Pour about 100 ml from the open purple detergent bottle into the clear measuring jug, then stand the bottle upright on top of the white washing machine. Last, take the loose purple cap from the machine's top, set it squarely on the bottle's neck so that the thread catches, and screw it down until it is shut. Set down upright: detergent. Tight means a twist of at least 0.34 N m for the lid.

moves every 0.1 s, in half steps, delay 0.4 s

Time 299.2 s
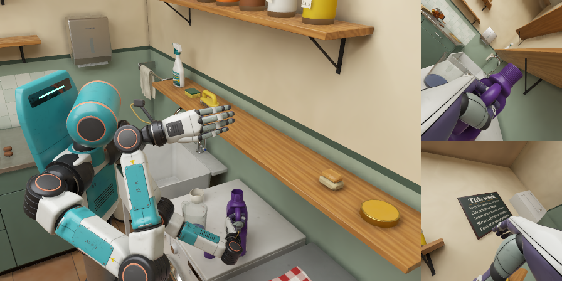C526 R501586472572508569565457437093t515490622i521603619m504605623r487605619l472601598e461665415 L535750577570504571571504430000t516449614i525452618m507465607r487470596l481460599e450718541

Li503493503r497509487
Li503494502
hold
Li503493503l505511490
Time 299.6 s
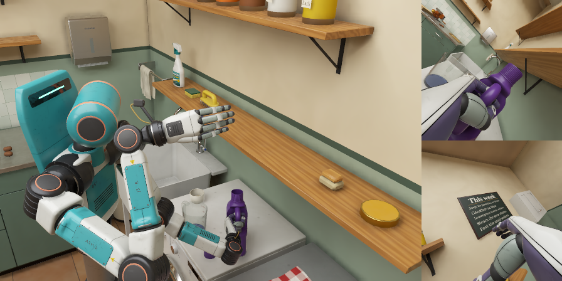C526 R501586472572508569565457437093t515490622i521603619m504605623r487605619l472601598e461665415 L535750577570504571571504430000t517449614i525452617m507465607r487470596l481460599e450718541

Li503492503
hold
Li493513493m504509487r498506490l506509491
hold
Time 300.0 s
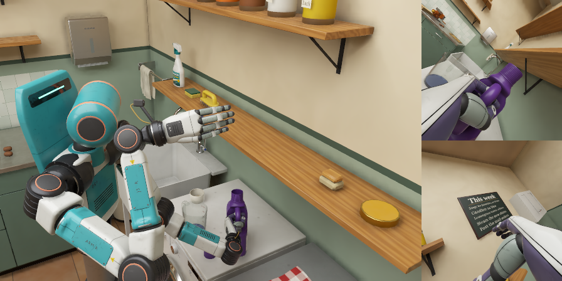C526 R501586472572508569565457437093t515490622i521603619m504605623r487605619l472601598e461665415 L535750577570504571571504430000t517449614i525452617m507465607r487470596l481460599e450718541

hold
Li494511493
Li494511493l507510491
hold
